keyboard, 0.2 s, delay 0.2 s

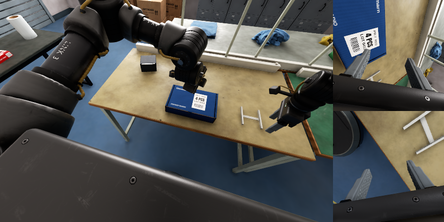R 442 449 241, 0 100 -1, 59 1 80, 70. L 151 403 432, 38 74 55, 42 -67 61, 70. Base. Head 17 56. Camera 622, 0 83 56, 100 0 0

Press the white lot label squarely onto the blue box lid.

esc
